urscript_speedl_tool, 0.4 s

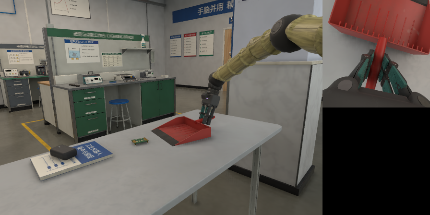R 229 328 1099, -29 94 -15, -45 0 89, 21. Camera 375, -1 22 98, 100 3 0

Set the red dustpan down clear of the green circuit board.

speedl(in_tool([-0.006, -0.001, 0.010, 0.00, 0.05, 0.00]), a=5)
rq_move(255)
